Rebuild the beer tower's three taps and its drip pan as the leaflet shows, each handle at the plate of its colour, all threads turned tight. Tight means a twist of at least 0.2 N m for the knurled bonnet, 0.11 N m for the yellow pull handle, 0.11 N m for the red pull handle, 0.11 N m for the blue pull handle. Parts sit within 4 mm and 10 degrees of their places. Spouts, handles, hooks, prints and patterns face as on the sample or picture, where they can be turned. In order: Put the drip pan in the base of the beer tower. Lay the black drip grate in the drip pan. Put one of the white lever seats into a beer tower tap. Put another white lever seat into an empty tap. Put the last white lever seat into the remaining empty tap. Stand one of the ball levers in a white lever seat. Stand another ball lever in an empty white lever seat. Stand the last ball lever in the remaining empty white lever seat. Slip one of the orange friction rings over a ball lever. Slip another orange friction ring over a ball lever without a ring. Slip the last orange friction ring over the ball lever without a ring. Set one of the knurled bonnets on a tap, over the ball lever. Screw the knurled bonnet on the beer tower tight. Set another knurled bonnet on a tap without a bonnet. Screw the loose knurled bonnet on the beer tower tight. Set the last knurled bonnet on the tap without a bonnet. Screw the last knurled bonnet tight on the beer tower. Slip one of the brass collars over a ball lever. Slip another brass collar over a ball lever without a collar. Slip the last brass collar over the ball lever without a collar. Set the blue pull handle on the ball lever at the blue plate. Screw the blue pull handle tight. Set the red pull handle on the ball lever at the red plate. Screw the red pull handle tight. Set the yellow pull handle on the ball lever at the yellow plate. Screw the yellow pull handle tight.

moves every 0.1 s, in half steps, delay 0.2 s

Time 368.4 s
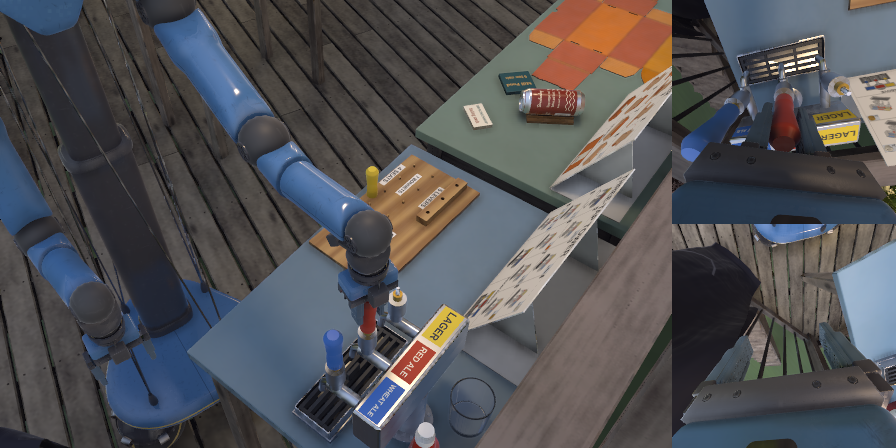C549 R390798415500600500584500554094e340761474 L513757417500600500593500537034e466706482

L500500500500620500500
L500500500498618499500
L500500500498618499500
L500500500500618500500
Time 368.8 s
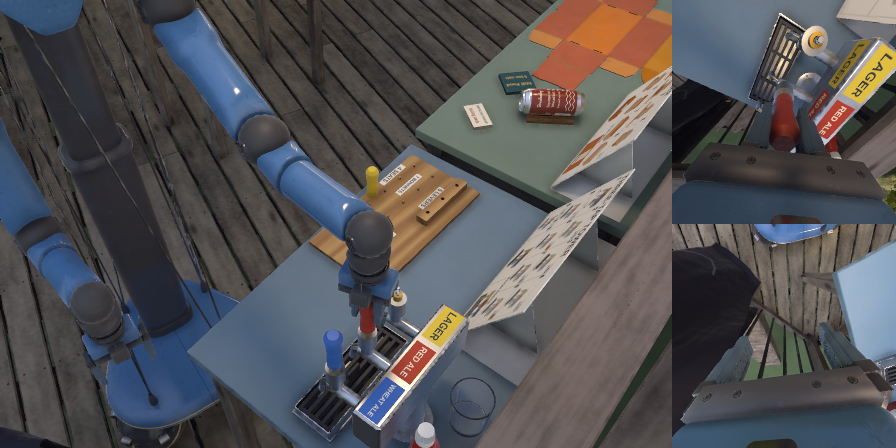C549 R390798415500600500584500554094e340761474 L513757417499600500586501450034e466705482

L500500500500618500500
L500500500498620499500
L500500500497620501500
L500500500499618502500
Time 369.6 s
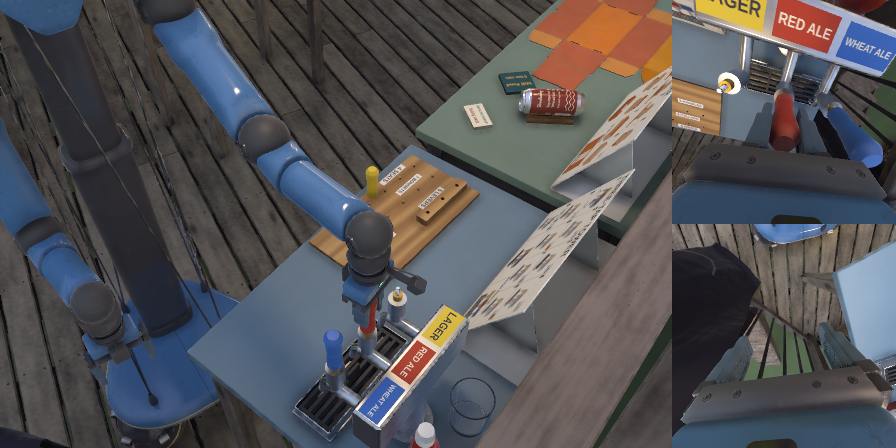C549 R390798415500600500584500554094e340761474 L513757417500600500442500418034e466705481

hold
hold
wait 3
L499498502498500499510
L499498502498500499507
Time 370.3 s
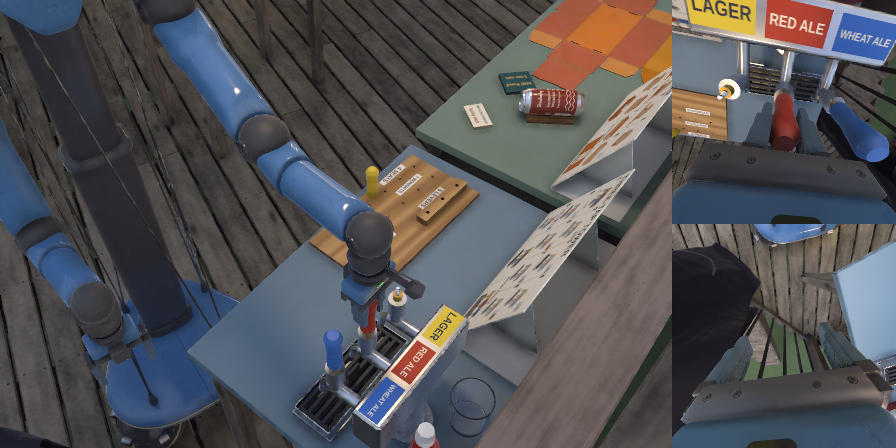C549 R390798415500600500584500554094e340761474 L513757417499600501434500425034e466705481

hold
hold
L498500499500474500500
L498500499502426501500
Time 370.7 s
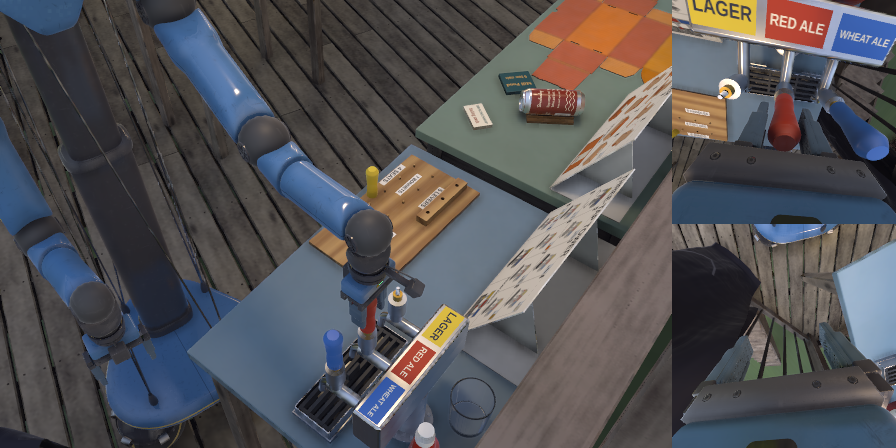C549 R390798415500600500584500554094e340761474 L513757417500600500434500425044e466706482

L500498500502394501500
L500498500500384500500
L499498502501382498500
L499500502501382498500
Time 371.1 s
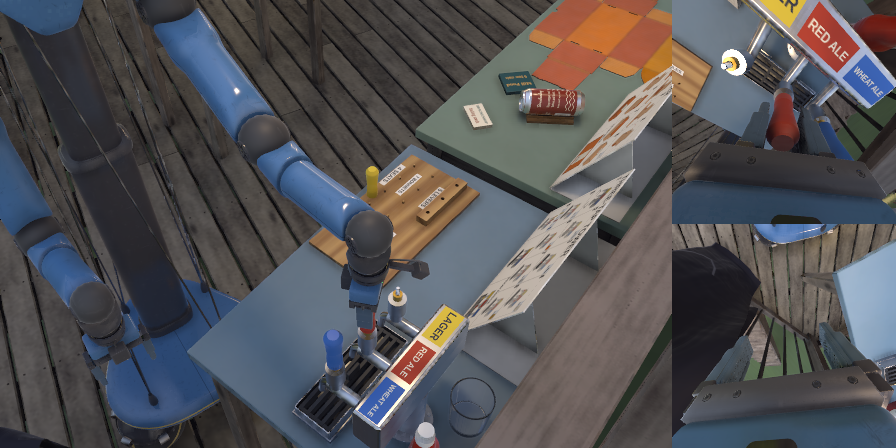C549 R390798415500600500584500554094e340761474 L513757417499600500487500401041e466705482

L500500500500380500500
L500500500500380500500
L499498502502382501500
L499500502502382501500
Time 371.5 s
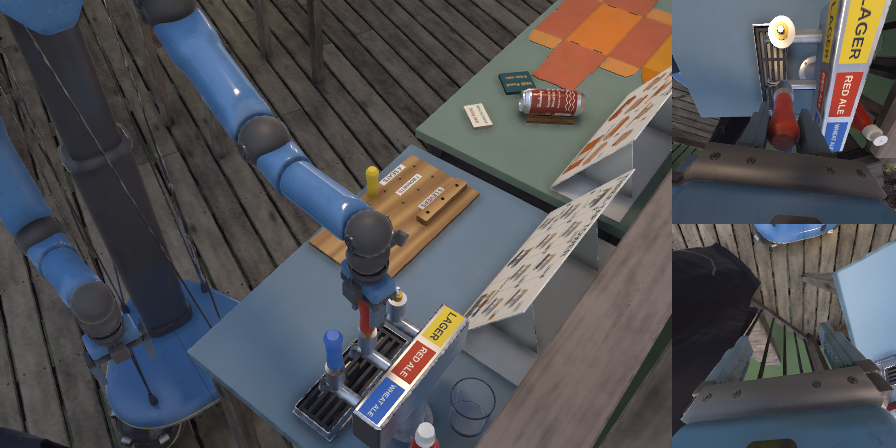C549 R390798415500600500584500554094e340761474 L513757417500600500570500428041e466706482

L500500500500382500500
L500500500500382500500
L499498502500382500500
L499498502501382498500
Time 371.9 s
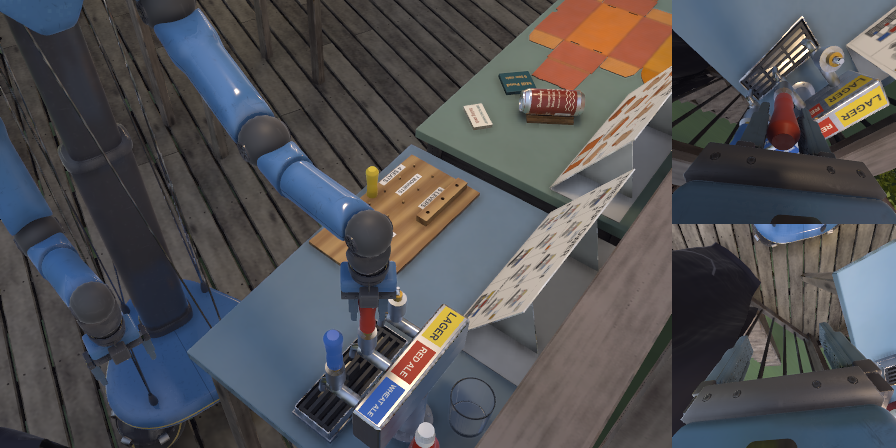C549 R390798415500600500584500554094e340761474 L513757417500600500600500509041e466706482

L500500500502382501500
L500500500500380500500
L500498500500380500500
L500500500500382500500
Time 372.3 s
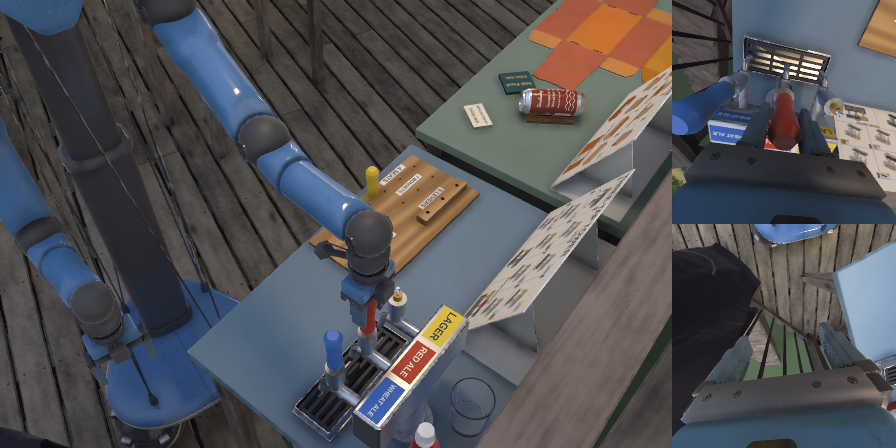C549 R390798415500600500584500554094e340761474 L513757417499600500554500584041e466706482

L500498500500382500500
L499500502502382501500
L499500502502382501500
L500498500501382498500
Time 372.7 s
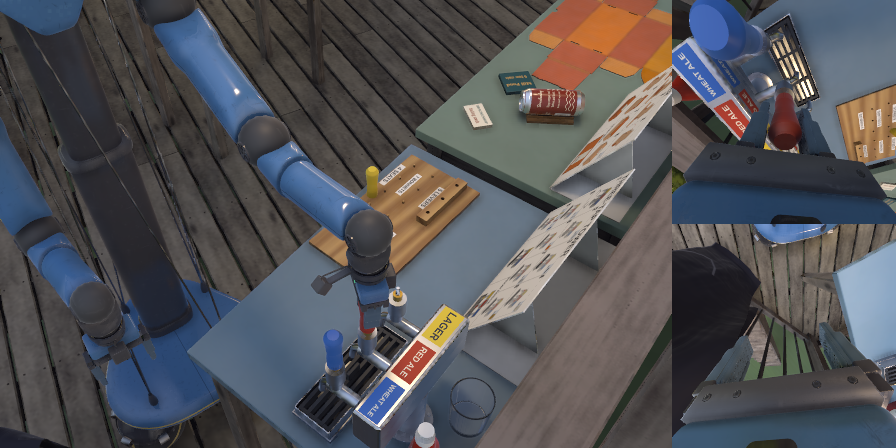C549 R390798415500600500584500554094e340761474 L513757417500600500478500598041e466706482

L500498500501382498500
L498500499500382500500
L500500500500382500500
L500498500500382500500
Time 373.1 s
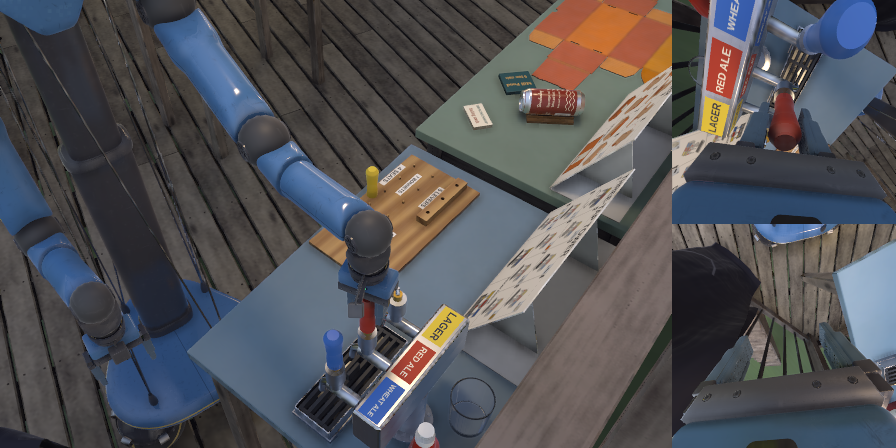C549 R390798415500600500584500554094e340761474 L513757417500600500406500534041e466706482

L499498502500408500460
L499500502500456500500
hold
hold
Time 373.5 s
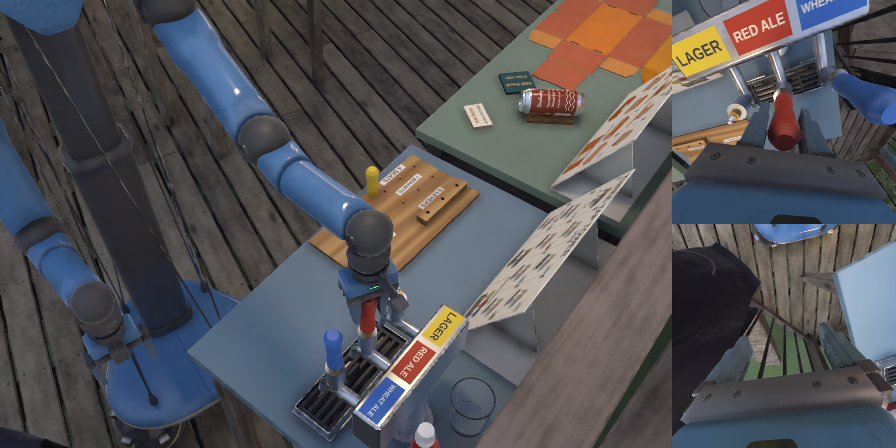C549 R390798415500600500584500554094e340761474 L513757417499600500407499465041e466706482

L500498500500500500500
hold
L500498500500526500500
L500500500500572500500
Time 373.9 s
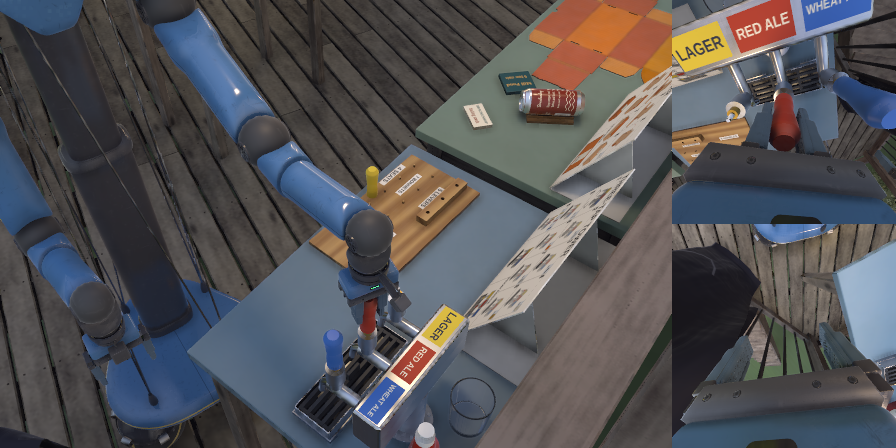C549 R390798415500600500584500554094e340761474 L513757417499600500408499460033e466706482

L500498500500604500500
L500498500498614499500
L500498500498614499500
L500498500498614499500
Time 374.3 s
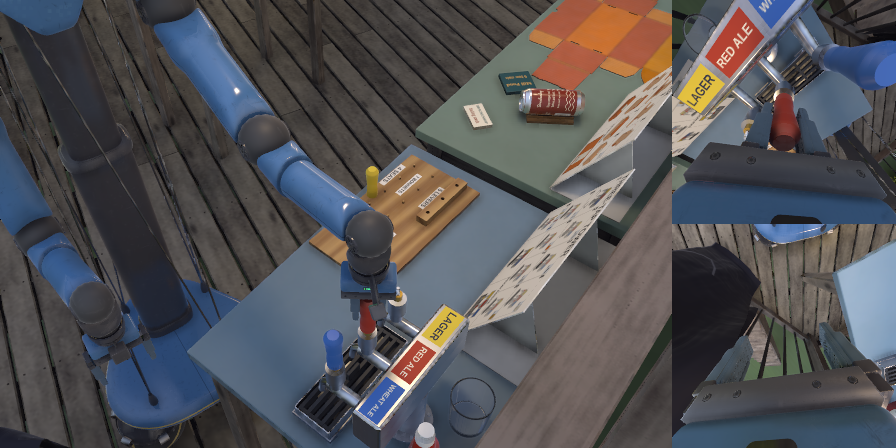C549 R390798415500600500584500554094e340761474 L513757417499600500401499516033e466705482

L500498500500614500500
L500498500500614500500
L500498500498614499500
L499498502497616501500
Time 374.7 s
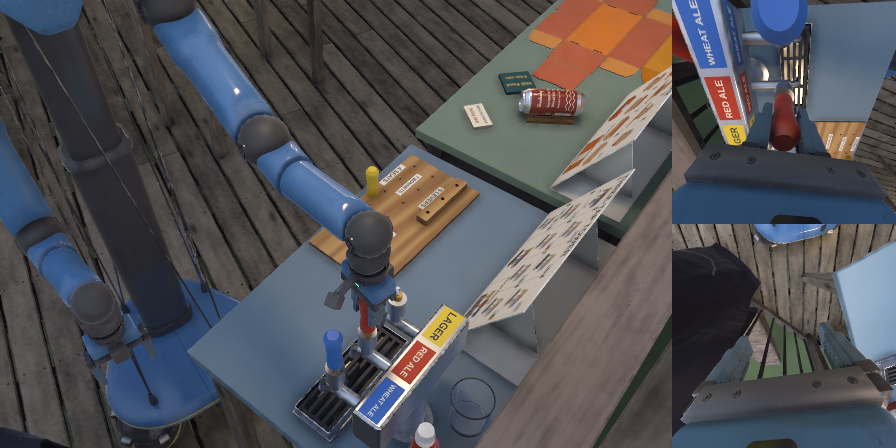C549 R390798415500600500584500554094e340761474 L513757417500600500449499586033e466705482

L500498500499616502500
L500498500500614500500
L500498500498614499500
L499498502498614499500
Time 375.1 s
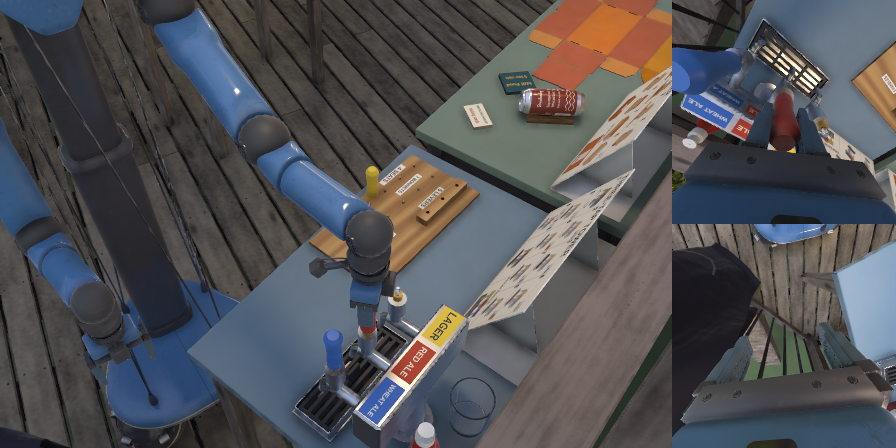C549 R390798415500600500584500554094e340761474 L513757417499600500522500597033e466705482

L499498502500614500500
L498498499500614500500
L500498500500614500500
L499498502500616500500
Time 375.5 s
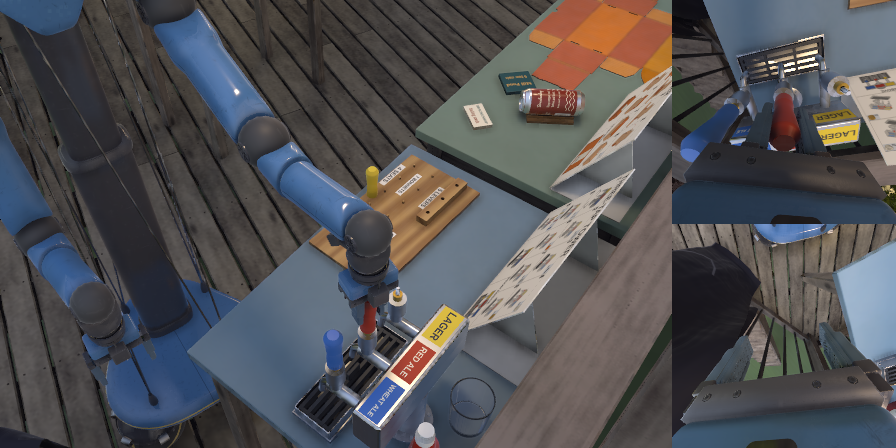C549 R390798415500600500584500554094e340761474 L513757417500600500593500536033e466706482

L499498502500616500500
L499498502500614500500
L499498502500614500500
L499498502500614500500
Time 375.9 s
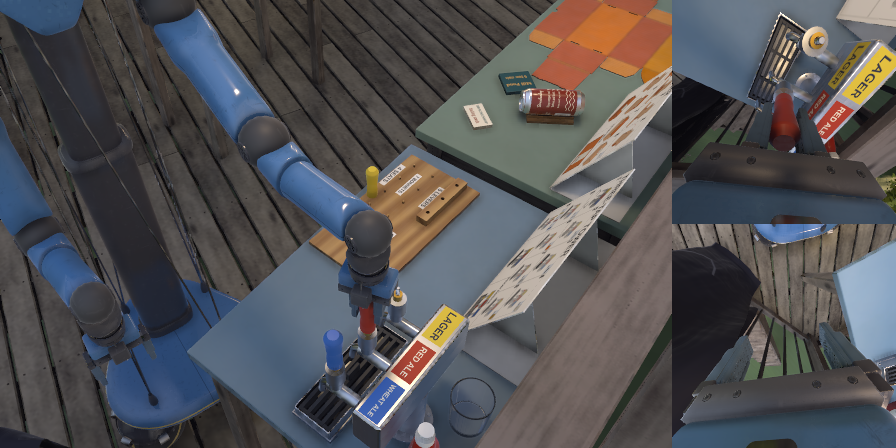C549 R390798415500600500584500554094e340761474 L513757417500600500588500452033e466706482

L499498502500614500500
L499498502500614500500
L499498502500616500500
L499498502500614500500
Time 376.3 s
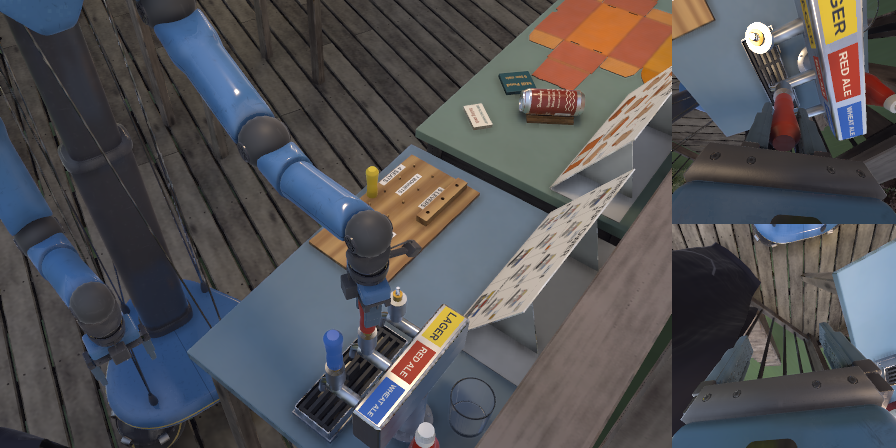C549 R390798415500600500584500554094e340761474 L513757417500600500520500402033e466706482

L499498502500588500500
L499498502500544500500
hold
hold
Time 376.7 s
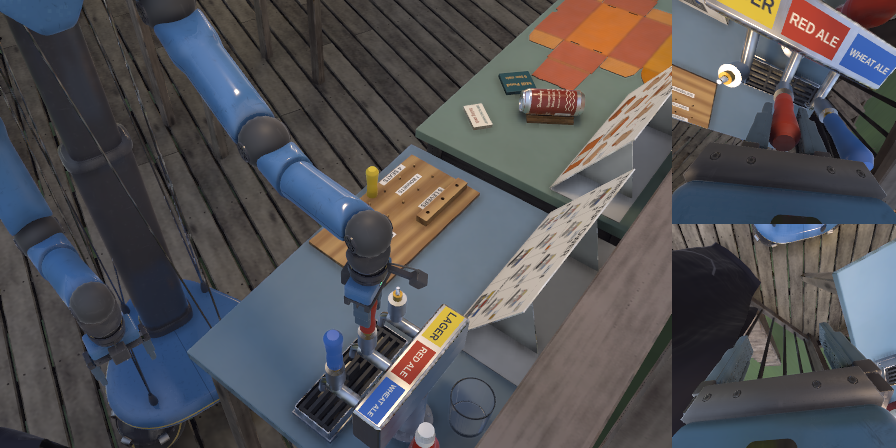C549 R390798415500600500584500554094e340761474 L513757417500600500451500413033e466706482

L500498500500524500500
L500498500500542500500
L500498500500532500500
hold
